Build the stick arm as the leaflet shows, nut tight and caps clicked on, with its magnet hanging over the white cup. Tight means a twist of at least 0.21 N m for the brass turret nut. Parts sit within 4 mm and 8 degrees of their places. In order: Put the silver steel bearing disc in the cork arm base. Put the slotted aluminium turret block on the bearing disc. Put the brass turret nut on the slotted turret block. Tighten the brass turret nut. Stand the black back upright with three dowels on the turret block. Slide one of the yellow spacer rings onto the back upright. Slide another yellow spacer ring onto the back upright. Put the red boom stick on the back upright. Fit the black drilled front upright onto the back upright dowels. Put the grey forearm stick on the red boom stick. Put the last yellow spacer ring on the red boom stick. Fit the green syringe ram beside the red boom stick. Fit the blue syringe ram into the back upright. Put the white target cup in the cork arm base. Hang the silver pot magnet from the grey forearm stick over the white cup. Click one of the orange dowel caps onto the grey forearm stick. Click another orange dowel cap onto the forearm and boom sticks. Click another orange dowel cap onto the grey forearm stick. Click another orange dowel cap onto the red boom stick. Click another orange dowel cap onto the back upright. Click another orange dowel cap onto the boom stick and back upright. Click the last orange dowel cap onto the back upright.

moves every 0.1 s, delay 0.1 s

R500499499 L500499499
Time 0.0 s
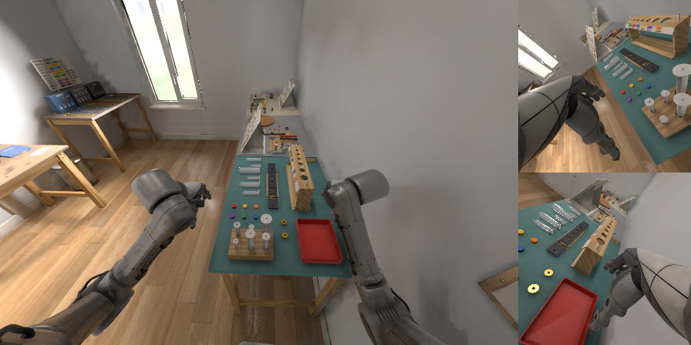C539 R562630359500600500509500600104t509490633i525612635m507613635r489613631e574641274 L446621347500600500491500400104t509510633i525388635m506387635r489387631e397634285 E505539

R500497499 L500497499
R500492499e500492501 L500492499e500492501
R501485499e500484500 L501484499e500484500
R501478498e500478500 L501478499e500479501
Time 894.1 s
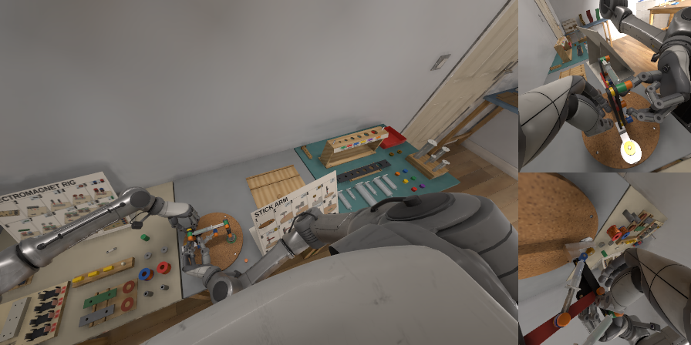C552 R434677302466500594419550470026t515529634i526572635m507572635r489544571e541641302 L425676315511595471406500465012t516463634i524435636m507436635r489435631e360596251 E476552

R507500484 L501499500i500501500
R503499493
R501499499
hold
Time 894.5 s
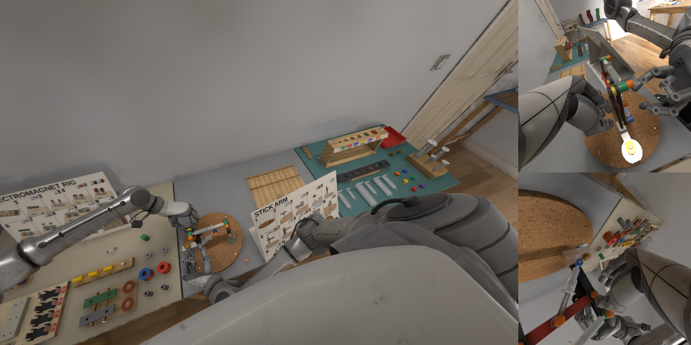C552 R436677296465499594419550470026t515529634i526572635m507572635r489544571e542643299 L425676316511595471406500465011t516463634i525436636m507436635r489435631e360596252 E476552

hold
hold
R507499488497503502500e500502493
R512500477493506504500t500502500i500498500m500499500
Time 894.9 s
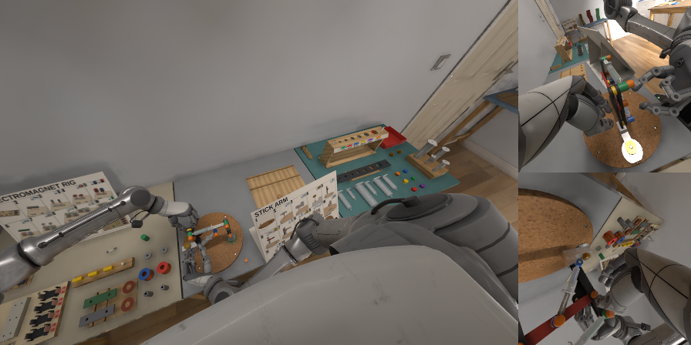C552 R436677296466499594419550470026t515529634i526572635m507572635r489544571e542643299 L425676316511595471406500465011t516463634i524436636m507436635r489435631e360596252 E476552

R514501478490508506500t500503500i500499500
R513501486489510507500t501512497i499494498m500495498r500500498
R513502493488512507500t500502500i500498500m500498500r500500501
R513503497488512508500t500507498i500496499m500497499r500500499
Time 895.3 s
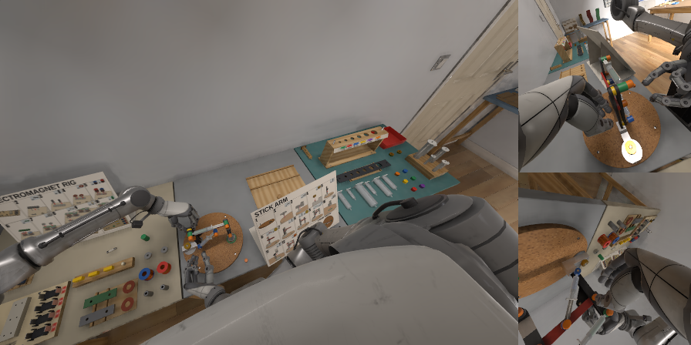C552 R442679288478512597411538475016t516536633i525568634m507569634r489544570e546646289 L425677316511595471406500465011t516463634i524436636m507436635r489435631e360596252 E476552

R513503500488512508500t499495501i501502501m500502501r500500501
R512503502487512508500t499500500i500499500m500500501
R511503501487511508500t499495501i500501501m500501501
R511502501488511508500
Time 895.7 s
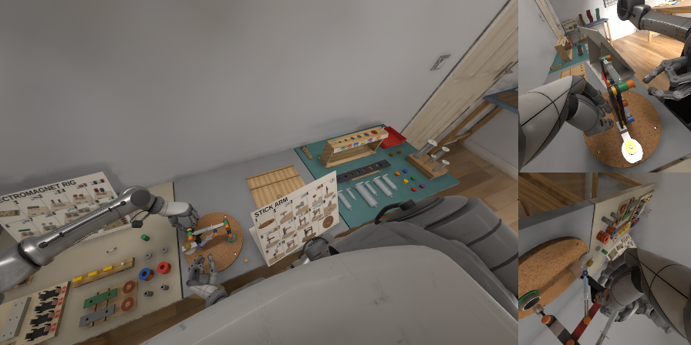C552 R447681288491527596404525485018t516535633i526568635m507569635r489543571e549647283 L425677316511595471406500465011t516463634i524436636m507436635r489435631e360596252 E476552

R510503501488512507500e505502491
R510503501488512507500
R509503500488511508500
R508503500488511508500
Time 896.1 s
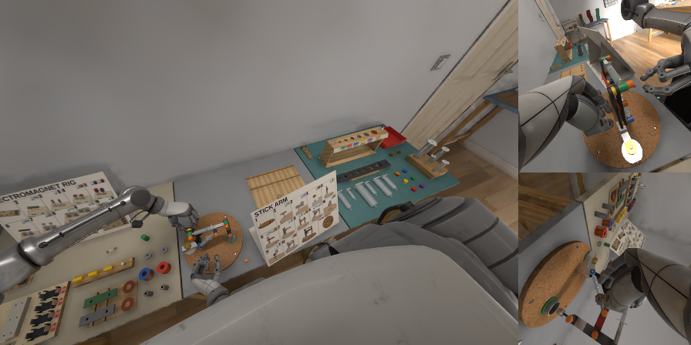C552 R452683289505546589401511500020t516532634i526568636m507569635r489543571e553648278 L425676316511595471406500465011t516463634i524436636m507436635r489435631e360596252 E476552

R508502499488512508500
R507502499487512508500
R507503499487511507500
R508503499488511507500
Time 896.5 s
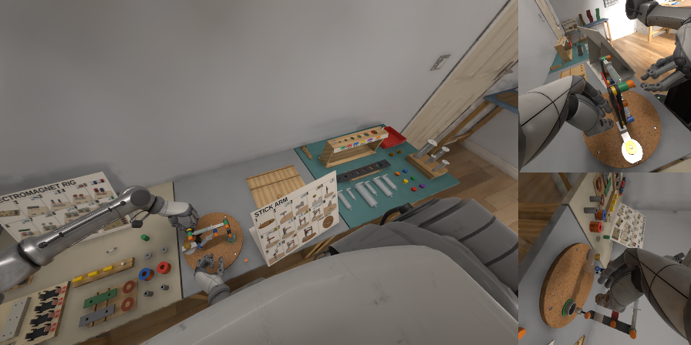C552 R455685288512561578401502514020t516532634i526568636m507569635r489543571e555649273 L425676316511595471406500465011t516463634i524436636m507436635r489435631e360596252 E476552

R510503500488511508500
R511503501488511508500
R513503502488511507500
R515503503487512507500e512499494
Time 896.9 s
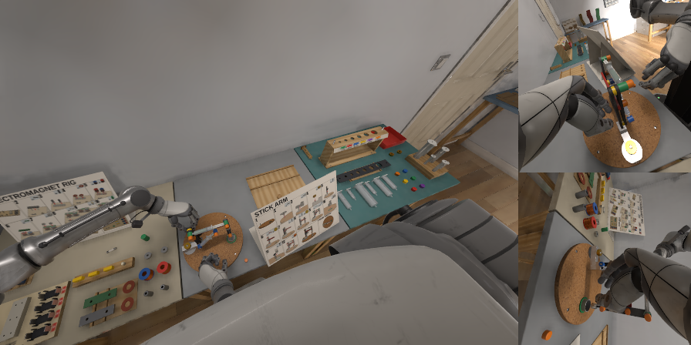C552 R458687288516576563405495531020t516532634i526568636m507569635r489543571e559649268 L425676316511595471406500465011t516463634i524436636m507436635r489435631e360596252 E476552

R516503504487512508500
R518503505488511508500
R520503506488511507500
R521503507487511507500
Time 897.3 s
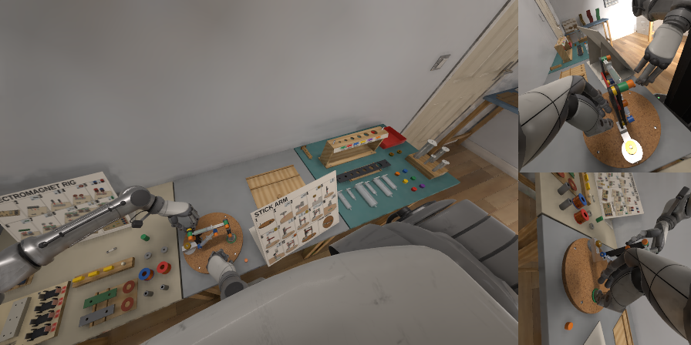C552 R466690289516589542413492550020t516532634i526568636m507569635r489543571e568648263 L425676316511595471406500465011t516463634i524436636m507436635r489435631e360596252 E476552

R522504507487511508500
R523505507488512508500
R523507508488512507500
R521509507488511507500e521494498 L501499499
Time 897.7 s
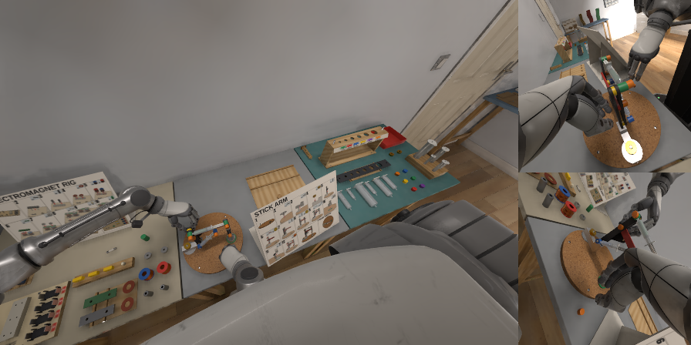C552 R474692291510597521424494565020t516532634i526568636m507569635r489543571e577646260 L425676316511595471406500465011t516463634i524436636m507436635r489435631e360596252 E476552

R519513506488511508500
R517519506488511507500
R511525504491508505500
R505527501496504503500
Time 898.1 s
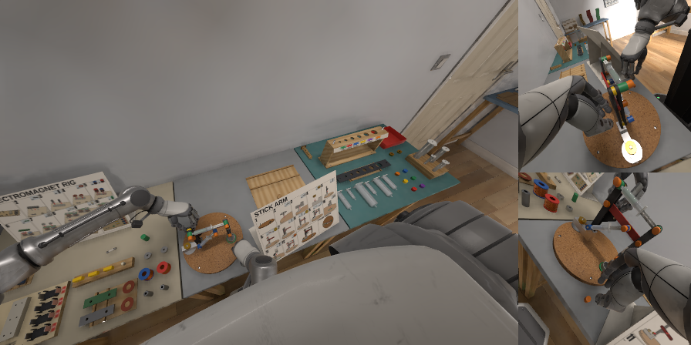C552 R481698293503600504435499576020t516532634i526568636m507569635r489543571e583644259 L424676316511595471406500465011t516463634i524436636m507436635r489435631e360596252 E476552

R502518500
R501506499
R501500499500500500500
hold
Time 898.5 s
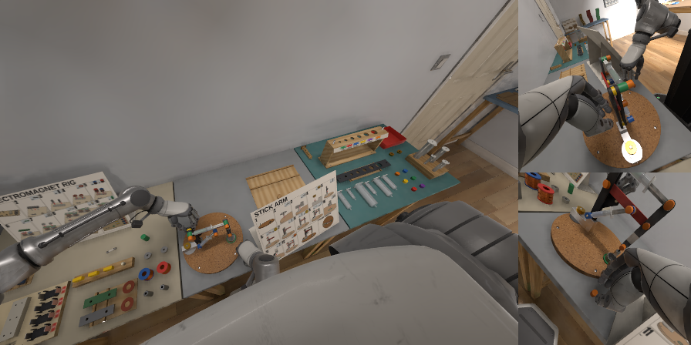C552 R482706294500600500438500578020t516532634i526568636m507569635r489543571e583643257 L425676316511595471406500465011t516463634i524436636m507436635r489435631e360596252 E476552

hold
R500506499
R500513498
R500514498e498501503
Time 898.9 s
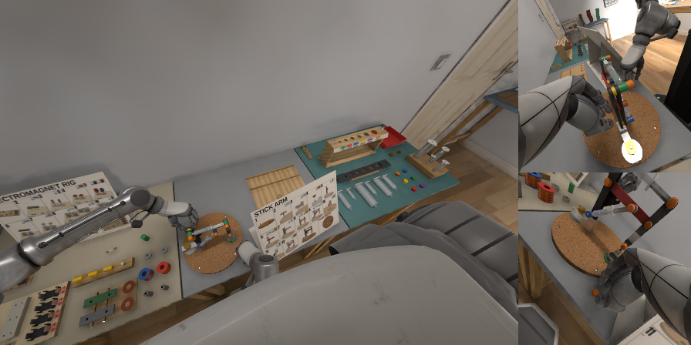C552 R482708294500600500438500578020t516532634i526568636m507569635r489543571e583643257 L424676316511595471406500465011t516463634i524436636m507436635r489435631e360596252 E476552

R500511498
R501509499
R501508500
hold
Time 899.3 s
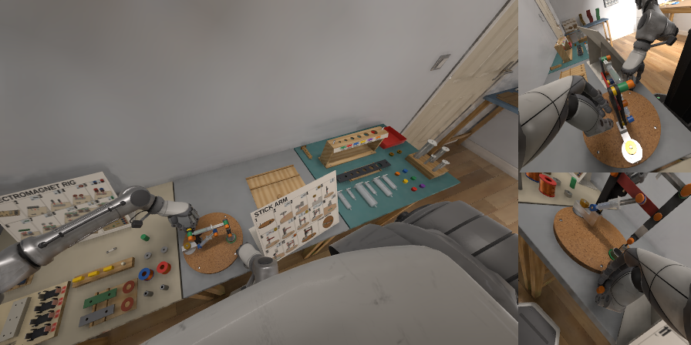C552 R482713293500600500438500578020t516532634i526568636m507569635r489543571e582644258 L424676316511595471406500465011t516463634i524436636m507436635r489435631e360596252 E476552

hold
Rt500501500i500498500m500499500
Rt501504500i500495500m500495500
hold
Ri500494500m500495500
Rt500503501i500494500m500495500
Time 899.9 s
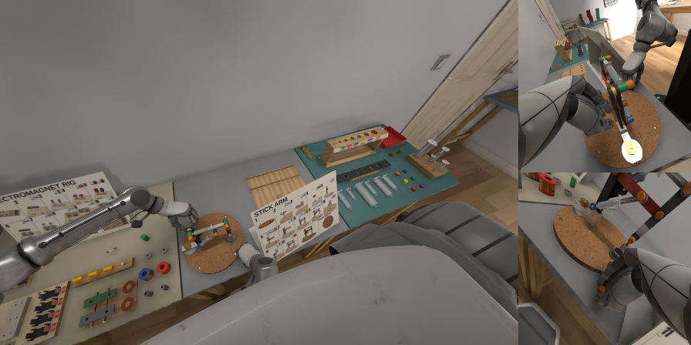C552 R482713293500600500438500578013t516535634i526565636m507565635r489543571e582644258 L424676316511595471406500465011t516463634i524436636m507436635r489435631e360596252 E476552

Ri500494500m500495500
Rt500499500i500493499m500495500
Rt500503499i499497499m500499499
Rt501508497i499497498m500498498r500500498
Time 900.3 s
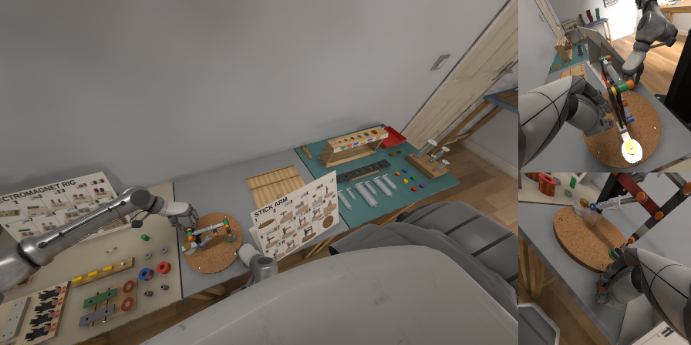C552 R482713293500600500438500578008t516536635i526560636m507561636r489543571e582644258 L425676316511595471406500465011t516463634i524436636m507436635r489435631e360596252 E476552

R501500499t501513496i499497498m500498498r500500497
Rt501512496m500497498r500500497
Rt501510497i499495498m500496498r500500497
R501498499t501509497m500495498r500500497
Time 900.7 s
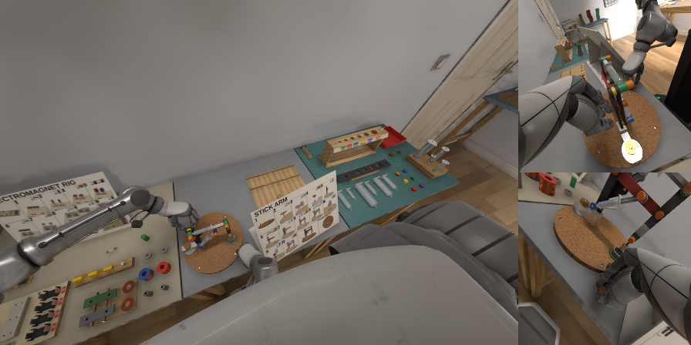C552 R482713293500600500438500578006t516538634i526560635m507561635r489544568e582644258 L424676316511595471406500465011t516463634i524436636m507436635r489435631e360596252 E476552

R501496499t501509498r500500497
R501492500
R501484501t501509498r500501497
R501479501
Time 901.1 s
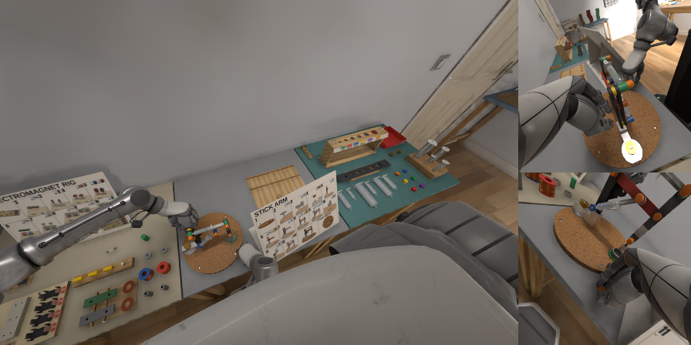C552 R482711293500600500438500578006t516538634i526559635m507561635r489544565e582644257 L425676316511595471406500465011t516463634i524436636m507436635r489435631e360596252 E476552

R501485500
Rt501510497r500501498
hold
hold
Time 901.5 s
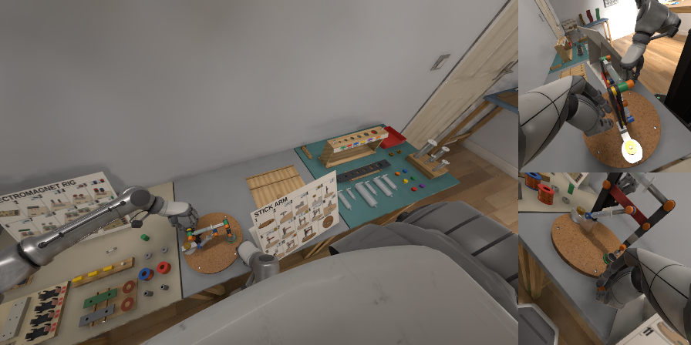C552 R482706294500600500438500578006t516538634i526559635m507561635r489545562e583643257 L424676316511595471406500465011t516463634i524436636m507436635r489435631e360596252 E476552

Rt501510497r500501499
R501497499501499500500 L501501500
R500486499503497498500 L500510502e504503506
R497476498506495496500 L499520504
R493478497510492495500e493502509 L499529504
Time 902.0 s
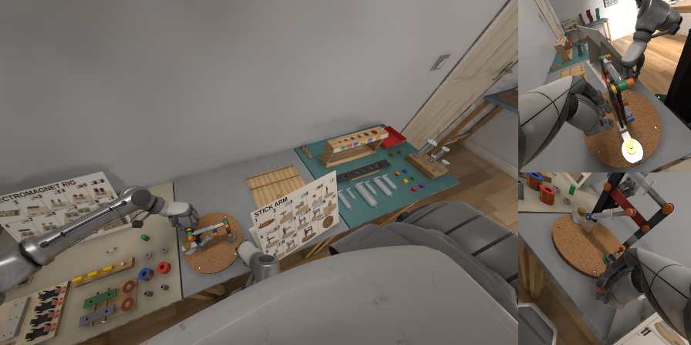C552 R482703294501600502436499577006t516538634i526559635m507561635r489546561e583643258 L424678317511595471406500465011t516463634i524436636m507436635r489435631e360597253 E476552

R490485496512489493500 L500535500
R488492495513488492500 L502529497
R487496494513488492500 L502519494
R487498493513489493500 L501509495
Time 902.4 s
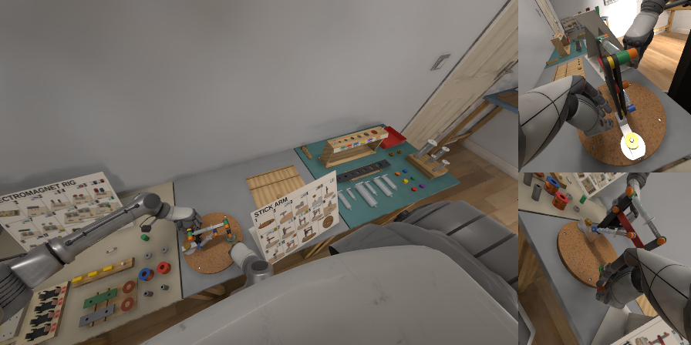C552 R478696293510598519425494566006t516538634i526559635m507561635r489546561e580645261 L424692317511595470406500465011t516463634i524436636m507436635r489435631e366604254 E476552

R486500493513489493500
R486501494512488493500
R487501494512488493500
R487501495513488493500
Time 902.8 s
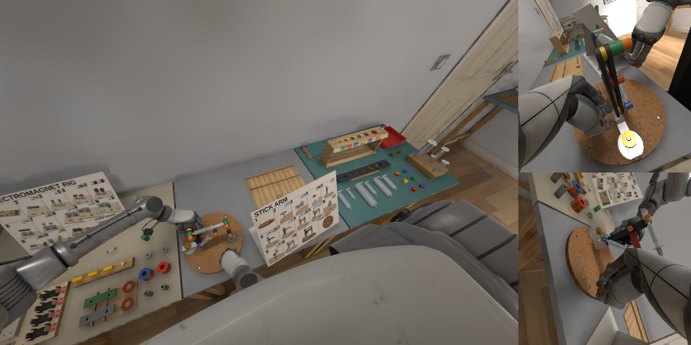C552 R472696291515591540414492551006t516538634i526559635m507561635r489546561e573647264 L424694316511595471406500465011t516463634i524436636m507436635r489435631e367605254 E476552

R487501494513488493500e484503511
R487501494512488492500e484503512
R488502494512489492500e484502510
R488502494512489493500
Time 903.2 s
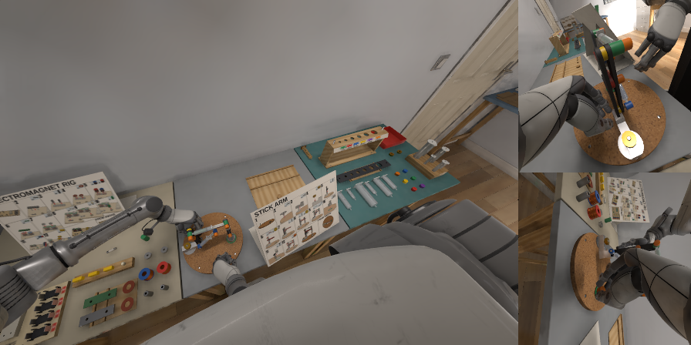C552 R465696290516577561405495531006t516538634i526559635m507561635r489546561e565648268 L424694316511595471406500465011t516463634i524436636m507436635r489435631e367605254 E476552

R488501495513488493500
R488501495513488493500
R488502495512488493500
R488502495512488493500
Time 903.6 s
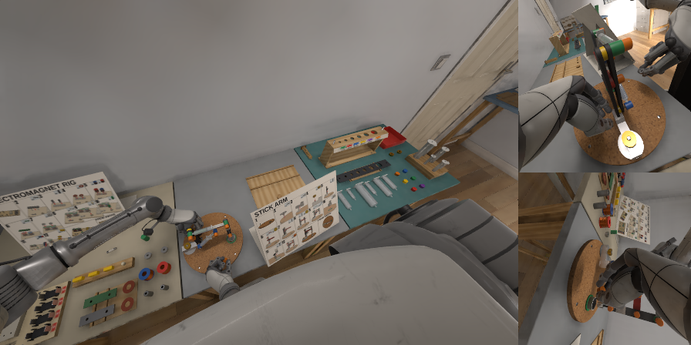C552 R460696288513564576401500516006t516538634i526559635m507561635r489546561e560649271 L424694316511595471406500465011t516463634i524436636m507436635r489435631e367605254 E476552

R488502495513488493500
R488502495513489492500
R489502495512489492500
R488501495512488493500
